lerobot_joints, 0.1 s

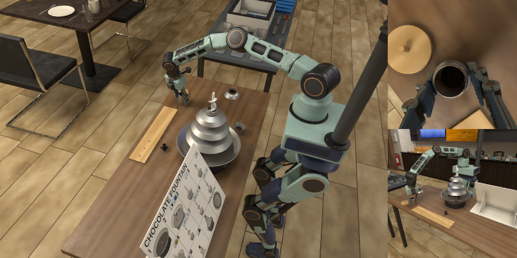R joints 24 81 33 50 -57 67 -54, 643 -195 742, -12 -28 -95, -93 38 0, 48. Torso joints 375. Base. Camera 166 1033 1777, 22 -69 -69, -94 -34 4
{"j1.pos": 24.0, "j2.pos": 81.2, "j3.pos": 33.3, "j4.pos": 50.5, "j5.pos": -56.6, "j6.pos": 66.8, "j7.pos": -54.0, "grip.pos": 35, "t1.pos": 375.4, "forward.pos": 0.0, "left.pos": 0.0, "turn_left.pos": 0.0}

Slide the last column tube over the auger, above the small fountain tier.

{"j1.pos": 24.9, "j2.pos": 80.2, "j3.pos": 34.9, "j4.pos": 51.7, "j5.pos": -57.9, "j6.pos": 67.8, "j7.pos": -53.5, "grip.pos": 28, "t1.pos": 374.6, "forward.pos": -0.1, "left.pos": 0.1, "turn_left.pos": 0.0}
